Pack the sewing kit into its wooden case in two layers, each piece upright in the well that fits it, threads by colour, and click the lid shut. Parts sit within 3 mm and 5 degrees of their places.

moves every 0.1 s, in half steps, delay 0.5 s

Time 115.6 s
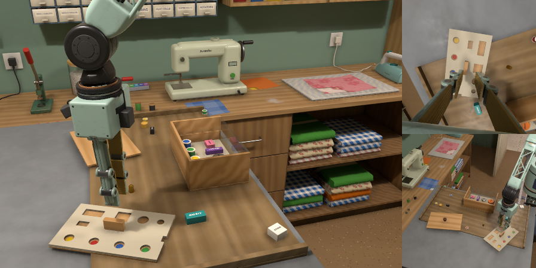C526 R449627434502600501519498598035e530455431

hold
R500518500
R500538502498500500500
R500550502
R502546502
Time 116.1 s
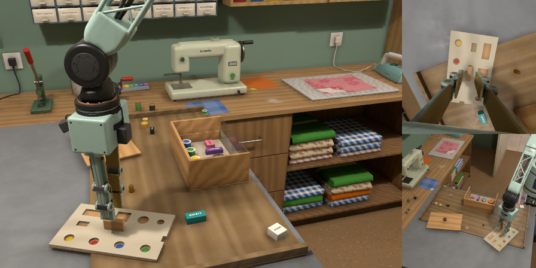C526 R448633432500600500520499598035e526460429

R502534500
R500524500
R500512500
R500502500
R500500500500500500465
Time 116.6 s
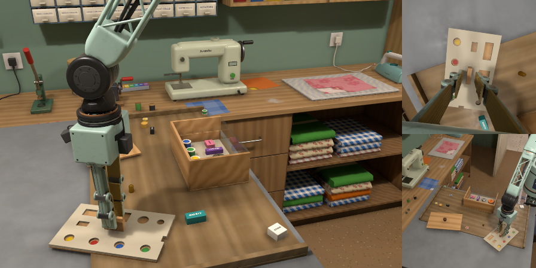C526 R447640432501600499520500598035e523464430

hold
hold
hold
hold
hold
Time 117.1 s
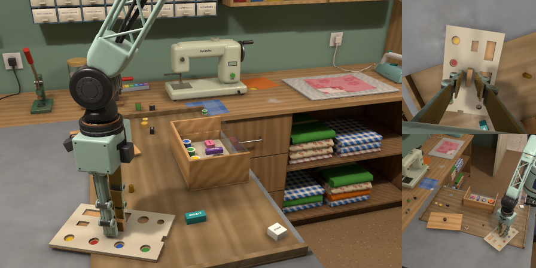C526 R448644432500600500520500598035e521468430

hold
hold
R501478504
R507454509500504502500
R520418527500510500500
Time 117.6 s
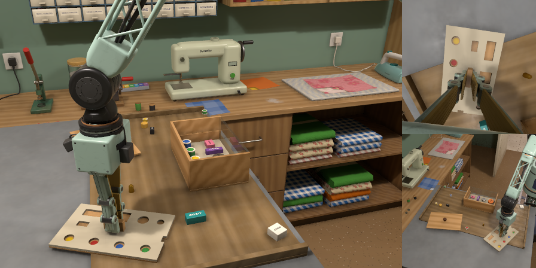C526 R448644432500600499520500598013e521468430

R535398548500518500500
R548392570500526498500
R560404584500532498500
R567434600501538496500
R574460607503542496500
R576484611503544496500
R577496613503542494500
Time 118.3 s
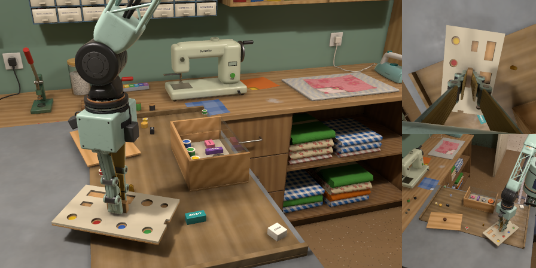C526 R451630438499600500526500597013e529456433

R579500616503542494500
R579500614503544496500
R580500612505544497500
R579500614505544497500
R577500613503544496500
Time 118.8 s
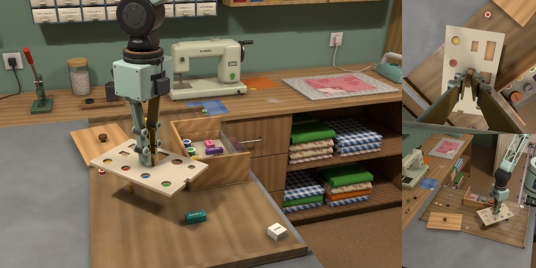C526 R468615462498600500557501582013e545440448

R574500609503542496500
R564502593503536496500
R551500573505528495500
R535502548505518497500
R520506527505510497500
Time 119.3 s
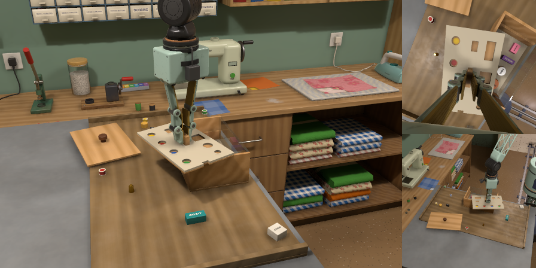C526 R489615492500600501584500554013e555435466

R508510511
R501512504
R500510500
hold
R500498500
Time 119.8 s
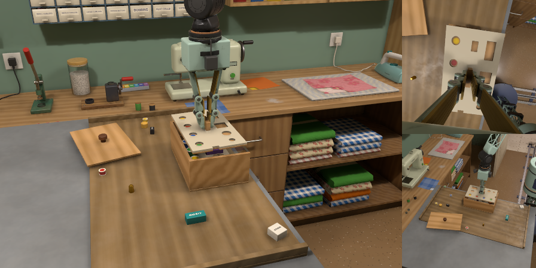C526 R504615513501600501596499528013e563434479

hold
hold
R498500498
R495502495498502502500
R495504493
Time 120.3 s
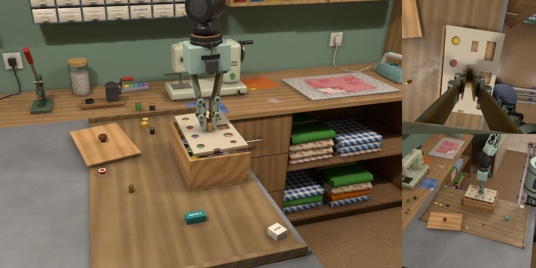C526 R505617515502600503596497526013e561436480

R495504495
R497506495
R498506498
R498504498
R499502496
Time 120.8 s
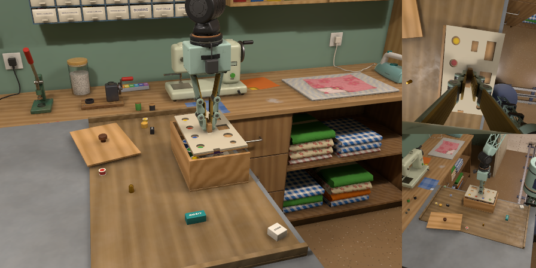C526 R504617514502600502597498526013e561436480

R499502496
R500506500498500502500
R500506502495500503500
R502508502
R502508500
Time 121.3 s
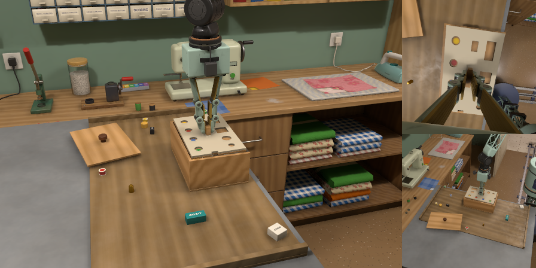C526 R503619513502600501597498526013e560437480

R502510500
R500512500
R500510500
R500510500
R500510500
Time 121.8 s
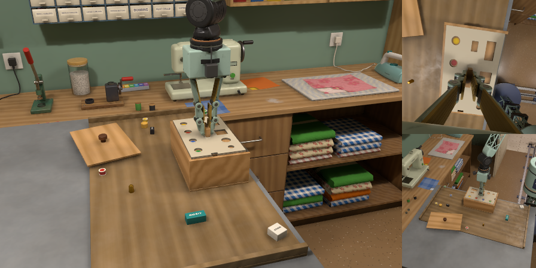C526 R503621513500600499597500526013e560438482

R500512500
R500510500
R502510500
R502510500
R500512502
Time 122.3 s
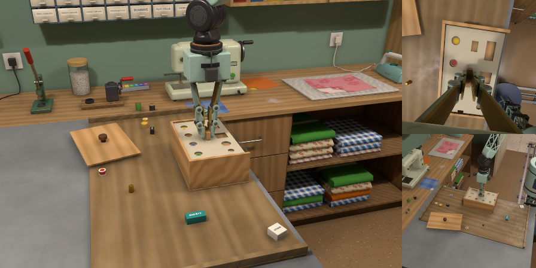C526 R503624513500600500597500526013e558439482

R500510502
R500510500
R500510500
R500512500
R500512500
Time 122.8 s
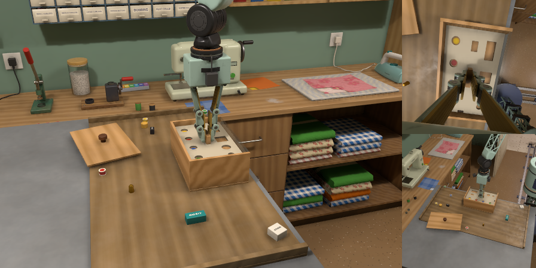C526 R504627513500600500597500526013e557441483

R500510500
R500508500
R500506500
hold
hold
